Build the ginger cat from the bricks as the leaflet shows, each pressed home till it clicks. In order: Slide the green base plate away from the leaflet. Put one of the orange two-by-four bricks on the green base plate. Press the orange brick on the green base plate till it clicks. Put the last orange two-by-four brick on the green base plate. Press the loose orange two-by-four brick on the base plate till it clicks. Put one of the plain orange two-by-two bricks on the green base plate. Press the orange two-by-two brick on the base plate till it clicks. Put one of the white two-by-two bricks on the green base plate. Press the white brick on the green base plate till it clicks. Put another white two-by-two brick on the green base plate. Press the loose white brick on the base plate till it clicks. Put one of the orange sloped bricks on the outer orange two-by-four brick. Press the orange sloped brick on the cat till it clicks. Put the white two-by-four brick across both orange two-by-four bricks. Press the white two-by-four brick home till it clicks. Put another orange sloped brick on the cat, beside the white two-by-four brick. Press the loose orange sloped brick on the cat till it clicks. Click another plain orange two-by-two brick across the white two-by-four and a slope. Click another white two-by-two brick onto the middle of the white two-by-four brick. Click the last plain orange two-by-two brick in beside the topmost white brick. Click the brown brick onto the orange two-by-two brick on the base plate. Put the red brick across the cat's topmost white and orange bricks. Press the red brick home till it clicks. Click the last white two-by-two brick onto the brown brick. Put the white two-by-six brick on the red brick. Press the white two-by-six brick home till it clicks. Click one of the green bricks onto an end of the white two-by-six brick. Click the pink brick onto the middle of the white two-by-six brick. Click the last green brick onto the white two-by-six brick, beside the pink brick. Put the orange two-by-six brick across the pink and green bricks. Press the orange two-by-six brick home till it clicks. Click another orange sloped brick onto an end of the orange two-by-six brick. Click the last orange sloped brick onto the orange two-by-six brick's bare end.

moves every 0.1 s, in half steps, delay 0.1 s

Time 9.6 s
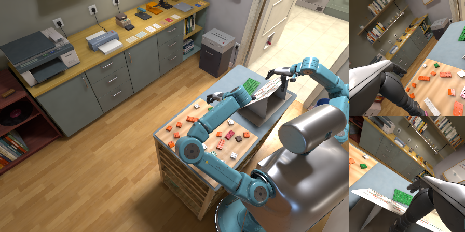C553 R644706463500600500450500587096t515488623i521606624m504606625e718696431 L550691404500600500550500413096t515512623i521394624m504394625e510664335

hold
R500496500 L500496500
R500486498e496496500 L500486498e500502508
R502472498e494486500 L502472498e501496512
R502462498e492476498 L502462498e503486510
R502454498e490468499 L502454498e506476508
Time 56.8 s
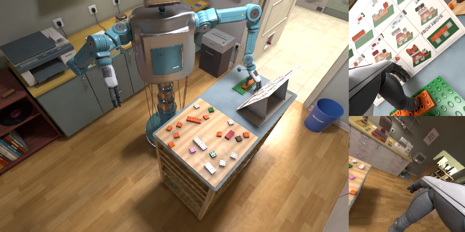C553 R434663402500600500526500404096t515488623i521606624m504606625e379661453 L639764515499600502429498570056t514491624i523420626m507420625e615649556

Lt502493501
L498526504496500496500t502492501
Lt502491501
hold
L498520506t502490501
L496506506t502489500
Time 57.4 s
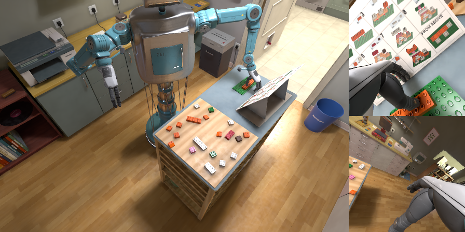C553 R434663402500600500526500404096t515488623i521606624m504606625e379661453 L638764515498600502429497570055t514490625i523420626m507420625e615649556

L498488504t502490500
L500468500
L476456495496504496500t500502500e494454498
L437460487498510498500t499506500e494460496
L407474479500516500500t499506500
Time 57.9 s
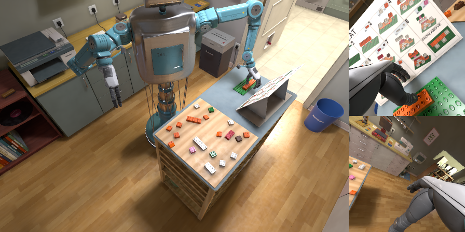C553 R434663402500600500526500404096t515488623i521606624m504606625e379661453 L635757515500600500430500572047t516481625i523420626m507420625e614642555

L395488476500520500500t499504500
L390496472500522500500
L390498470500524500500
L390498468500524500500e506532498
L392498464500524502500
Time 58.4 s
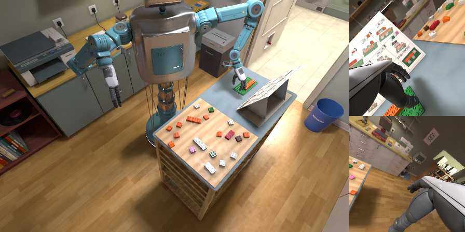C553 R434663402500600500526500404096t515488623i521606624m504606625e379661453 L606754508501600500445500584052t515486625i523420626m507420625e614641554

L392500460500526502500
L393500456500526502500
L395500453500526500500
L399498449498528500500
L401498447498528500500
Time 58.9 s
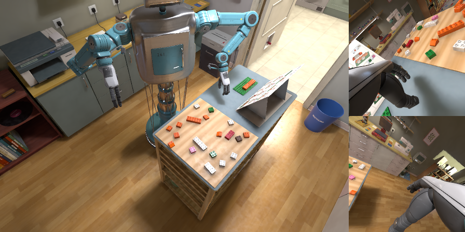C553 R434663402500600500526500404096t515488623i521606624m504606625e379661453 L578754496500600500465500594052t515486625i523420626m507420625e614661561

L401498443500528500500
L401500439500528500500
L403500437500528500500
L406500435500528500500
L408498431498528500500
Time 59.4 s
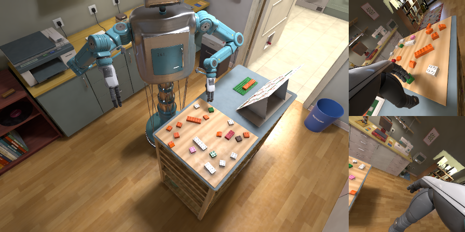C553 R434663402500600500526500404096t515488623i521606624m504606625e379661453 L552753481500600501490500599052t515486625i523420626m507420625e601698561

L410498429498528502500
L412498427500526502500
L414500424500526500500
L418500422500526500500
L420500420500524500500
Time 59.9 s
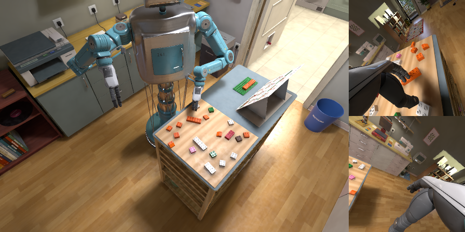C553 R434663402500600500526500404096t515488623i521606624m504606625e379661453 L528753461501600500515500599052t515486625i523420626m507420625e585716539

L424500418498522502500
L425502416498522502500
L427504416500522502500
L440512429500518500500
L461522452498514500500e472490459
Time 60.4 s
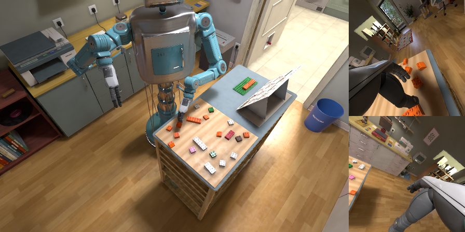C553 R434663402500600500526500404096t515488623i521606624m504606625e379661453 L508754439500600501535499594052t515486625i523420626m507420625e569719515

L483526477498508500500
L496514492
hold
hold
L502518500500500502500t500497500i500503500m500503500
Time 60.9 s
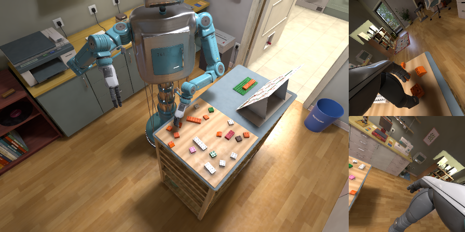C553 R434663402500600500526500404096t515488623i521606624m504606625e379661453 L504757435501600500540500592052t515486625i523420626m507420625e564718509

L502534500t500495500i500505500m500505500
L500540502t500495500i500505500
L500536500t500495500i500506500m500505500
L500526500t500495500i500506500m500505500
L500516500t500495500i500506500m500505500
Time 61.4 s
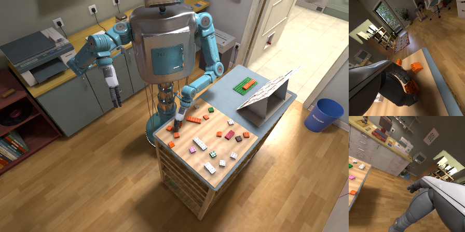C553 R434663402500600500526500404096t515488623i521606624m504606625e379661453 L505766435500600500540500592039t515480625i523427626m507426625e564719511

Lt500495500i500506500m500505500
L500502500t500495500i500506500m500505500
Lt500494499i500507499m500505500
Lt500498499i500503499m500501500
Lt500494498i500503499m500501499
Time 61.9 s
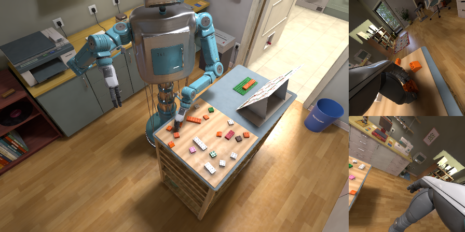C553 R434663402500600500526500404096t515488623i521606624m504606625e379661453 L505767435500600500540500592029t515476625i524433626m507432626e563719511

L500496500t501489498i499505499m499503499
L500480500
L506460500500498500500
L530448506500488500500t501491498
L561448513500476500500m500504498
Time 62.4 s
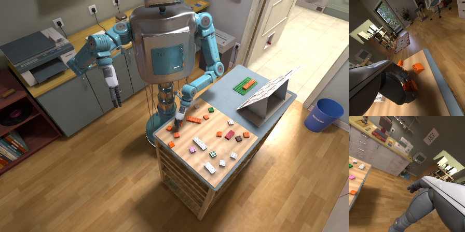C553 R434663402500600500526500404096t515488623i521606624m504606625e379661453 L506761435500600500538500592028t515475625i524433626m506432626e564719511

L583466520500468500500
L593488521500464500500
L593500523500462498500e542498546
L589500525500462498500
L588500527502462500500
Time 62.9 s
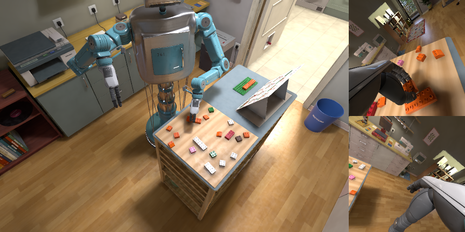C553 R434663402500600500526500404096t515488623i521606624m504606625e379661453 L528755440500600500508500600028t515475624i524433626m506432625e575718520

L586502530502462500500
L584502532500462498500
L582502534500464498500
L582502536500464500500
L580500538500462500500
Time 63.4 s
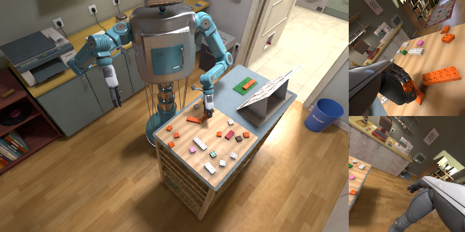C553 R434663402500600500526500404096t515488623i521606624m504606625e379661453 L551756449500600500474500597028t515475624i524433626m506432625e582717533

L580502542500462500500
L580502544500462500500e527482547
L585502550502462498500
L587500555502464498500
L587502561500470500500
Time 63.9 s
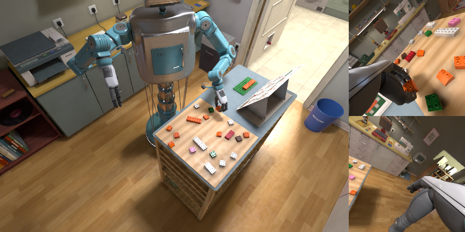C553 R434663402500600500526500404096t515488623i521606624m504606625e379661453 L573756460500600500442500582028t515475624i524433626m506432625e589713546

L588502565500478500500
L586502570
L582502574e550412571
L580502576e548398566
L578502578502498500500e539394558
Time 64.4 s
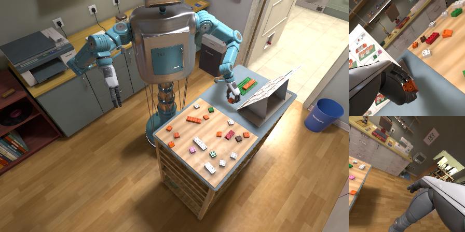C553 R434663402500600500526500404096t515488623i521606624m504606625e379661453 L596756479500600500432500574028t515475624i524433626m506432625e600698565

L570504576e517416559
L564504577e490448569
L562504583e466474580
L565504589500500498500e448492583
L560514581e444508571
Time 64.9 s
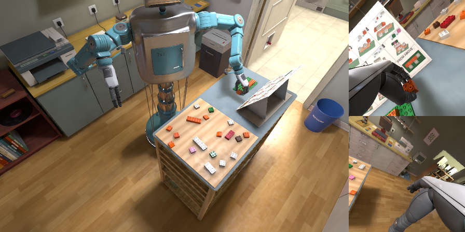C553 R434663402500600500526500404096t515488623i521606624m504606625e379661453 L614757500499600500432499573028t515475624i524433626m506432625e601679583

L552528565e449522549
L532536542e461532524
L517538519e470538510
L504528506e482530501
Le494514498
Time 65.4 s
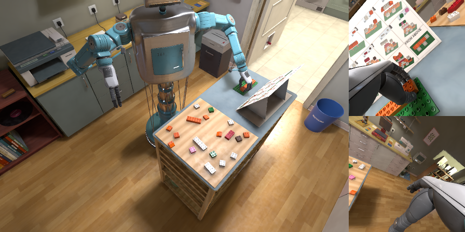C553 R434663402500600500526500404096t515488623i521606624m504606625e379661453 L623765512500600500432500573028t515475624i524433626m506432625e590685594

hold
hold
hold
L502502504500496500500
L504502506500494500500
L502502504
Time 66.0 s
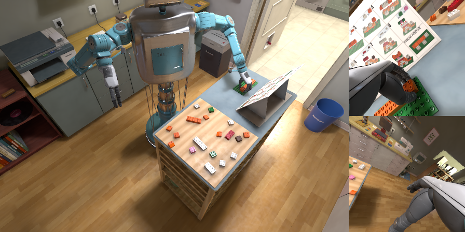C553 R434663402500600500526500404096t515488623i521606624m504606625e379661453 L623766512500600500431500573028t515475624i524433626m506432625e589687594

L500502502
L500506500
L500506500i499506498m500503499
L500504500
L500504500
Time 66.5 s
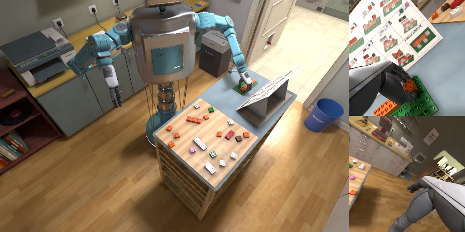C553 R434663402500600500526500404096t515488623i521606624m504606625e379661453 L624767513500600500430500571028t515475624i523433626m506432625e588688594

L500506500
L500506500
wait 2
L500502500t501495499i500503499m500501500
L500498500t500499500i500499500m500500501
Lt500501500m500499500
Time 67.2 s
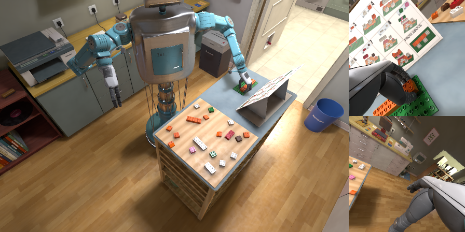C553 R434663402500600500526500404096t515488623i521606624m504606625e379661453 L624767513500600500430500571028t515476624i523434625m506432625e588688594

L500498500t500502500i500499500m500498500
L500490500t500502500i500498500m500498499
L500480500t500503500i500497500m500497500
L502468498t500507500i500491500m500492500e496492506
L506462496500498500500t500508500i500489500m500491501e492500506
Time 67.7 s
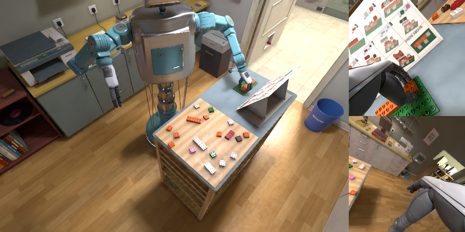C553 R434663402500600500526500404096t515488623i521606624m504606625e379661453 L624765513500600500430500571034t515479625i523431625m506430625e588687594

L514472491500490500500m500493500e496512496
L521488485500484500500m500496500
L527498481500480500500
L527500483500482500500t501501500
L519504487500488500500
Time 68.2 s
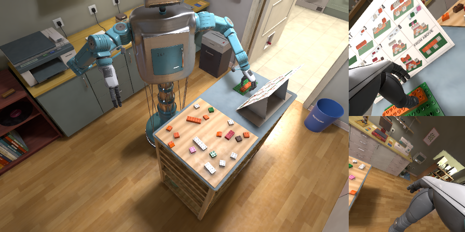C553 R434663402500600500526500404096t515488623i521606624m504606625e379661453 L628759510500600500423500564052t514486625i523420625m506420625e588690592

L512510491
L506516496
L502518498
L500522500
L502522500
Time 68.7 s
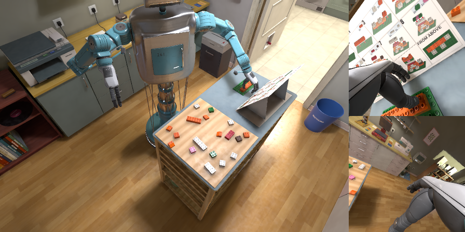C553 R434663402500600500526500404096t515488623i521606624m504606625e379661453 L631762507500600500420500560052t515487625i523420625m506420625e589693589

L500524502
L502526502
L500526504t501497500
hold
Lt502495500
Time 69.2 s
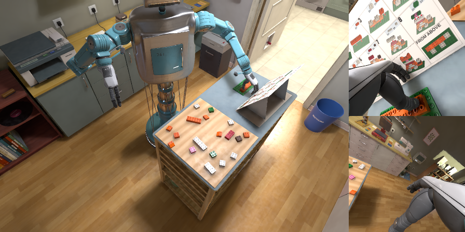C553 R434663403500600500526500404096t515488623i521606624m504606625e379661453 L631764507499600500420499560056t514490624i523420625m506420625e590694587

Lt503495501
Lt503494501
L500518506
L498506508t504494501
L498490506t504494501
L500472504
